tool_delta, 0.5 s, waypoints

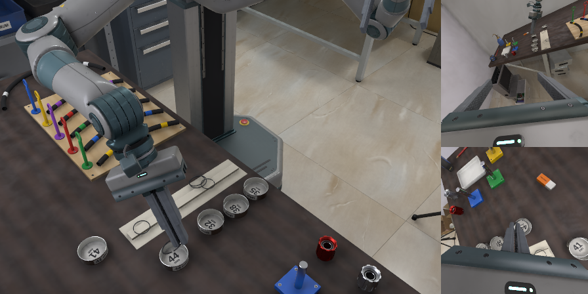R -75 627 444, 36 88 -31, -93 34 -13, 4. L 421 437 932, -32 47 -82, -80 33 50, 128. Camera 687, 0 67 74, 100 0 0

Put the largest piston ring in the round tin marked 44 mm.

R492509518499500500502 L500500500500500500500
